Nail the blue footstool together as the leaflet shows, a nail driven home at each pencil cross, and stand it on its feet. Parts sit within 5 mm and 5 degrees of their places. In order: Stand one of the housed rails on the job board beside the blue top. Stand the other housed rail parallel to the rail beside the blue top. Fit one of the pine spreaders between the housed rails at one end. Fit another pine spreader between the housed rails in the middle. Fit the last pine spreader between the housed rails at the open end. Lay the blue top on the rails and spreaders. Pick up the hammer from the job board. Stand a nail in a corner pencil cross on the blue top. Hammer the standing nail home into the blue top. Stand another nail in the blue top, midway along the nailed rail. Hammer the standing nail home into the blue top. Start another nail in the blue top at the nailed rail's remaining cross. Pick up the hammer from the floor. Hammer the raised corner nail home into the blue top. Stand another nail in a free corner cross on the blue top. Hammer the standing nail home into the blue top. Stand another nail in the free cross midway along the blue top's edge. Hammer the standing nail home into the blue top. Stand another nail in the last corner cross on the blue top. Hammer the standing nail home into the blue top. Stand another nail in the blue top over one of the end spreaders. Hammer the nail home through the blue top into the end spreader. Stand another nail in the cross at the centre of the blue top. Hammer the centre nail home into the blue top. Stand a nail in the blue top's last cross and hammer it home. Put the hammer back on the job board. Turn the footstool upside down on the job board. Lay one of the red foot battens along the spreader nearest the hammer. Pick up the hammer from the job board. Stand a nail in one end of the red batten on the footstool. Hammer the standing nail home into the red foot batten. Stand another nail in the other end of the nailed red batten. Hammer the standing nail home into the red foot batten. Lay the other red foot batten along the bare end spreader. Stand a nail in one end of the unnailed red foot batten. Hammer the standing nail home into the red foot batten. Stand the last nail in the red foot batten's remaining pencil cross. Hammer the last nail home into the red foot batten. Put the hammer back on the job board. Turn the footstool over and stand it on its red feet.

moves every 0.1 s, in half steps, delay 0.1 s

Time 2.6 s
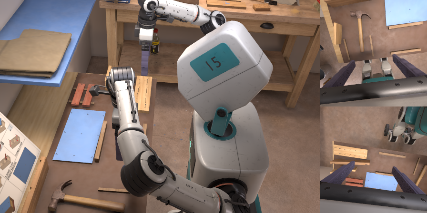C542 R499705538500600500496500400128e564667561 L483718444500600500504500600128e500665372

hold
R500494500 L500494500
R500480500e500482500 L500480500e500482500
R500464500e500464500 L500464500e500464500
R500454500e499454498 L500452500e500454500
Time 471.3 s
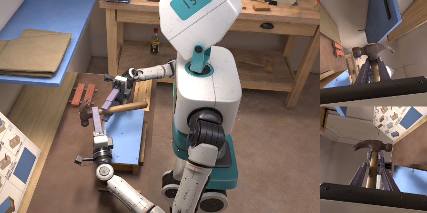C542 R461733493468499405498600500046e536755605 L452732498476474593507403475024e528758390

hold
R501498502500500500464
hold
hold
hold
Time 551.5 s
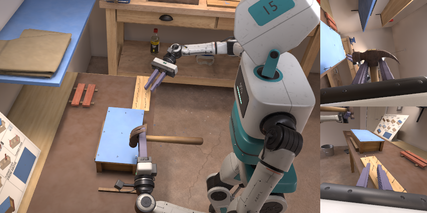C542 R503770580449534421416500554024e611731624 L499725469494470595508405470032e576755393

L484736528450498436500e515494481
L495596510481500474500e508498491
L510370484525498538500e494502506
L512332479535500545500
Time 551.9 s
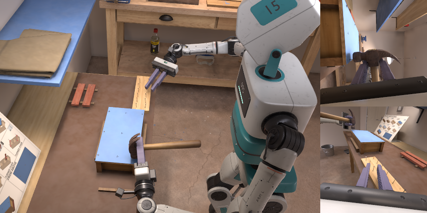C542 R504769580449534421416500554024e611731624 L498743471490484598492402483032e578756392

L510402486
L499596511479502475500
L483736526453500437500e512494484
L493598511483500474500
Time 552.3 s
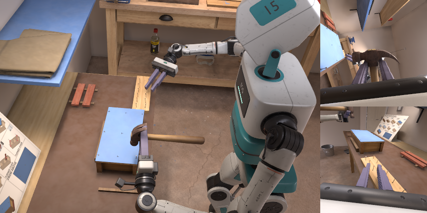C542 R503769580449534421416500554024e611731624 L498742471490484598493402483032e578755391

L510368484524498536500
L512332479533500546500
L508402487516500524500
L498596513479500473500e510494484
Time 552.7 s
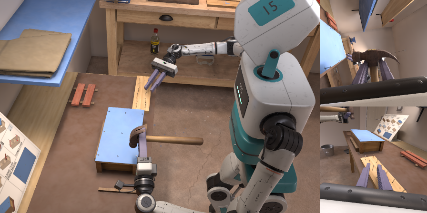C542 R503770580449534421416500554024e611731624 L499725469494470595508405471032e576756393

L484736528453500437500e514490477
L494596508484500476500
L509368482525498538500
L512330479535500545500
